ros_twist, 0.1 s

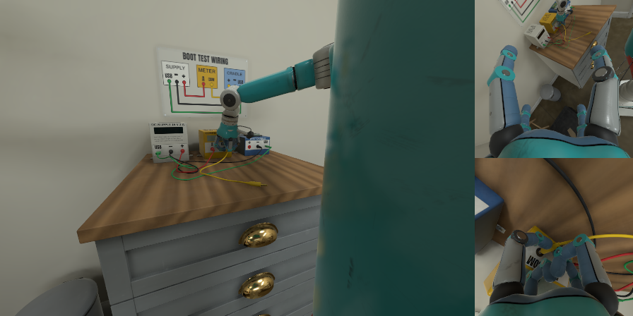R 503 -593 37, 33 -25 -91, 61 79 0, 6, tips 0 -12 111, 6 0 74, 0 7 109, -6 0 74. L 384 128 428, 26 -79 -55, -87 -45 23, 126, tips 0 73 123, 73 0 123, 0 -73 123, -73 0 123. Base. Head -58 13. Camera 126 -79 156, 52 -83 -23, -85 -53 0

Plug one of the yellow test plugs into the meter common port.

right_twist: {linear: {x: -0.008, y: 0.008, z: -0.002}, angular: {x: 0.00, y: 0.00, z: 0.00}}
right_gripper: {position: 0.000}
right_thumb: {thumb_x: 0.000, thumb_y: 0.020, thumb_z: -0.020}
right_index: {index_x: 0.000, index_y: 0.000, index_z: 0.000}
right_middle: {middle_x: 0.000, middle_y: -0.025, middle_z: -0.030}
right_ring: {ring_x: 0.000, ring_y: 0.000, ring_z: 0.000}
left_twist: {linear: {x: 0.000, y: 0.000, z: 0.000}, angular: {x: 0.00, y: 0.00, z: 0.00}}
left_gripper: {position: 0.126}
left_thumb: {thumb_x: 0.000, thumb_y: 0.000, thumb_z: 0.000}
left_index: {index_x: 0.000, index_y: 0.000, index_z: 0.000}
left_middle: {middle_x: 0.000, middle_y: 0.000, middle_z: 0.000}
left_ring: {ring_x: 0.000, ring_y: 0.000, ring_z: 0.000}
cmd_vel: {linear: {x: 0.000, y: 0.000}, angular: {z: 0.00}}
head: {pan: 0.00, tilt: 0.00}
